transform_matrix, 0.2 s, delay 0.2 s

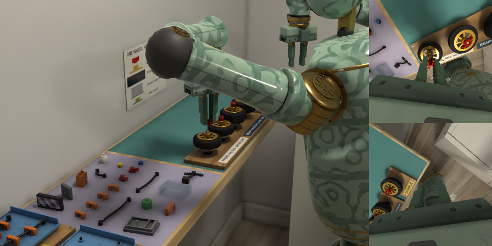R 402 -349 130, 0 0 -100, -56 -83 0, 29. L 391 192 105, 0 0 -100, -44 -90 0, 14. Camera -271 1196 558, 55 -75 -36, -81 -59 -1
right matrix: 0.831 -0.557 -0.005 0.402 -0.557 -0.831 0.000 -0.349 -0.004 0.002 -1.000 0.130; gripper: 0.029
left matrix: 0.896 -0.445 -0.001 0.391 -0.445 -0.896 -0.002 0.192 0.000 0.002 -1.000 0.105; gripper: 0.014

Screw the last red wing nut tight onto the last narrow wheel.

left matrix: 0.896 -0.444 -0.001 0.393 -0.444 -0.896 -0.002 0.194 0.000 0.002 -1.000 0.096; gripper: 0.008
